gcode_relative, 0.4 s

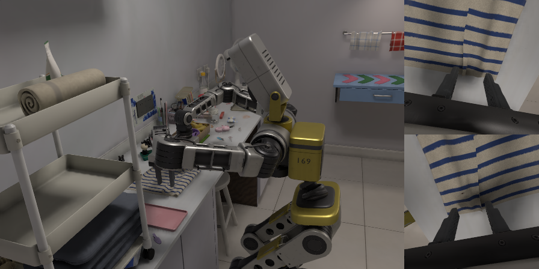R 436 -33 808, 0 1 -100, 100 -6 0, 48. L 447 151 808, 0 -1 -100, -100 6 0, 46. Base. Camera -159 1219 1492, 35 -86 -37, -93 -36 -6

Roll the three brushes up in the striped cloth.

T1 G91 G1 X-14.5 Y26.2 Z1.9 A-0.2 B-0.1 C0.0 S78.1
T2 G91 G1 X-19.0 Y-20.8 Z1.1 A-0.1 B-0.1 C-0.5 S78.1
